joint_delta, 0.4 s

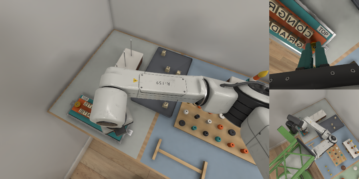R joints 14 60 -97 111 -120 95 62, 575 279 852, 0 0 -100, 57 -82 0, 12. Torso joints 452. Base. Head 11 64. Camera 502 206 1352, 43 8 -90, 19 -98 0

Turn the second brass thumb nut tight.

R525404549496422568949501 T498 B500500500 E501500
